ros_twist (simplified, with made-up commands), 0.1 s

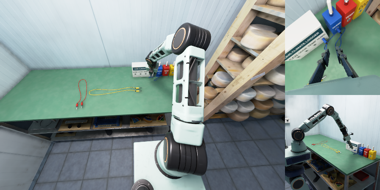R 710 -21 113, 44 -17 -88, -38 -92 -1, 27. Base. Head -4 52. Camera -5 130 716, 61 -4 -79, -7 -100 0

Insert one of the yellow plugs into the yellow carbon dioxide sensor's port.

twist: {linear: {x: -0.086, y: 0.145, z: 0.004}, angular: {x: -0.04, y: -0.02, z: -0.66}}
gripper: {position: 0.027}
cmd_vel: {linear: {x: 0.000, y: 0.000}, angular: {z: 0.00}}
head: {pan: 0.00, tilt: 0.00}
